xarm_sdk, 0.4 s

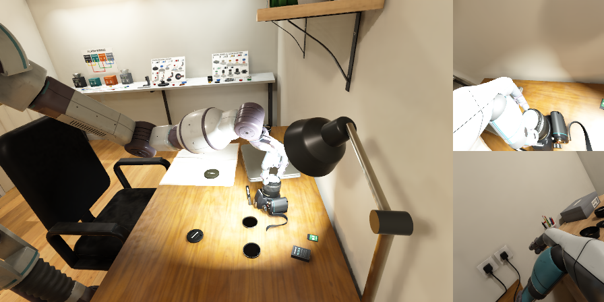R 460 -577 916, 88 32 -35, 39 -90 17, 119, tips 21 -14 152, 30 130 154, 6 130 155. L 782 205 862, -12 -3 -99, -84 -53 11, 31, tips 21 -22 153, 22 -92 154, 9 -56 78. Base. Camera 571 -462 1348, 7 88 -47, 99 -13 -9
right.set_servo_cartesian([459.7, -577.4, 916.4, 154.1, -67.0, 47.6])
right.set_gripper_position(850)
right.move_thumb(21.3, -13.6, 151.9)
right.move_index(29.9, 129.6, 153.6)
right.move_middle(5.7, 130.3, 154.5)
left.set_servo_cartesian([781.8, 205.4, 862.3, 173.4, 2.2, -58.2])
left.set_gripper_position(224)
left.move_thumb(20.7, -22.2, 153.4)
left.move_index(21.9, -92.2, 154.5)
left.move_middle(8.9, -55.8, 78.2)
base.move(0.0, 0.0, 0.0)

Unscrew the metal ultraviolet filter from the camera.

right.set_servo_cartesian([459.8, -577.7, 916.1, 154.1, -67.1, 47.6])
right.move_index(30.0, 129.5, 153.6)
left.set_servo_cartesian([781.1, 204.7, 863.7, 176.2, 6.1, -28.9])
left.set_gripper_position(116)
left.move_thumb(22.9, -32.4, 152.3)
left.move_index(23.0, -82.1, 153.1)
left.move_middle(8.9, -55.8, 78.1)
base.move(-0.1, -0.1, 0.0)
